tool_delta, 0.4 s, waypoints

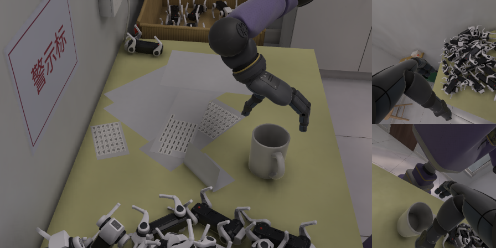R 190 573 710, 5 100 -1, 93 -5 -37, 83, tips 17 -19 100, 26 100 102, 7 100 102. L 287 375 339, 0 100 0, 77 0 64, 83, tips 17 11 104, 26 -92 107, 7 -92 107. Camera 716, 1 64 77, 100 -2 0

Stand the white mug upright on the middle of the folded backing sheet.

R503493560500500499500t499500500i500500500m500500500 L500500500500500500500
